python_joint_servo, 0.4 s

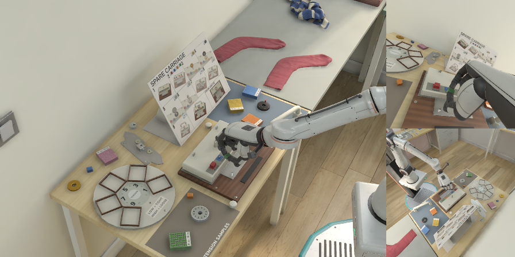R joints -7 3 119 -73 36 88, 661 -14 82, 25 -1 -97, 76 -62 20, 2, tips 24 49 154, 26 82 156, 9 64 89, -14 60 80, -31 60 72. Torso joints 331. Base. Camera 577 1190 1391, 12 -71 -70, -98 -18 1
arm.servo_j([-0.129, 0.058, 2.077, -1.266, 0.632, 1.540])
arm.gripper.move(0.002)
arm.move_thumb(0.024, 0.049, 0.154)
arm.move_index(0.026, 0.082, 0.156)
arm.move_middle(0.009, 0.064, 0.089)
arm.move_ring(-0.014, 0.060, 0.080)
arm.move_little(-0.031, 0.060, 0.072)
torso.move(0.331)
base.move(0.000, 0.000, 0.000)

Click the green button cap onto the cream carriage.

arm.servo_j([0.098, 0.050, 2.057, -0.875, 0.408, 0.945])
arm.gripper.move(0.000)
arm.move_thumb(0.025, 0.054, 0.152)
arm.move_index(0.026, 0.077, 0.154)
arm.move_middle(0.009, 0.063, 0.089)
arm.move_little(-0.030, 0.059, 0.072)
